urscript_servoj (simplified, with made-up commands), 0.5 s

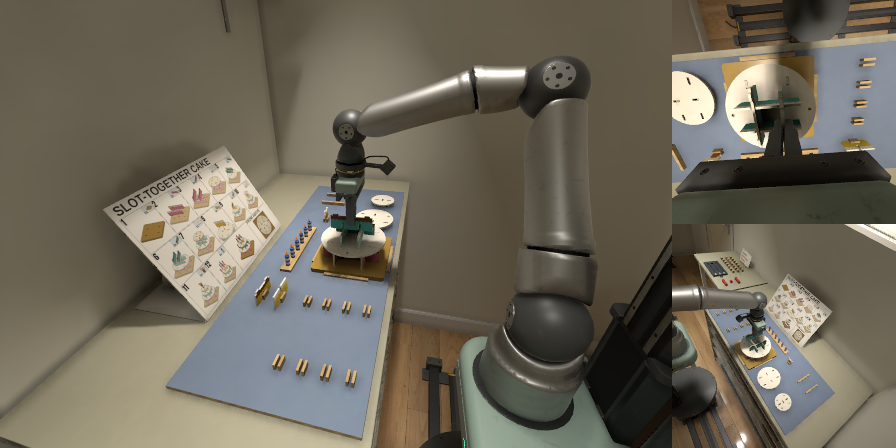R joints 96 32 82 106 -33 72 -2, 408 -246 137, 0 1 -100, 2 100 1, 3. Torso joints 420. Base. Camera 275 419 518, 22 -84 -50, -97 -23 -3
servoj([1.6696, 0.5567, 1.4389, 1.8566, -0.5764, 1.2602, -0.0388])
rq_move(249)
set_torso([0.420])
set_base([0.000, 0.000, 0.0000])

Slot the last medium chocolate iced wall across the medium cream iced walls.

servoj([1.6641, 0.5603, 1.4217, 1.8869, -0.5928, 1.2201, -0.0274])
rq_move(255)
